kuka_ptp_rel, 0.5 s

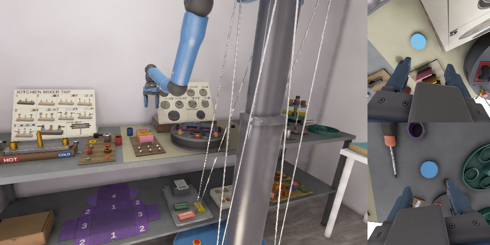R joints 44 26 72 0 -98 -66, 448 -570 140, 0 0 -100, 38 -92 0, 67. L joints 14 16 93 0 -109 -52, 515 326 179, 0 0 -100, -61 -79 0, 68. Torso joints 825. Base. Camera -698 539 422, 90 -33 -28, -33 -94 4

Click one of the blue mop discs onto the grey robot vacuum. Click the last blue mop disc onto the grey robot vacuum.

R: PTP_REL {A1 0.09, A2 -0.02, A3 -0.65, A4 0.01, A5 0.69, A6 -0.08}
L: PTP_REL {A1 0.03, A2 -0.16, A3 -0.44, A4 0.02, A5 0.62, A6 -0.03}
SET_torso({t1 -7.8})
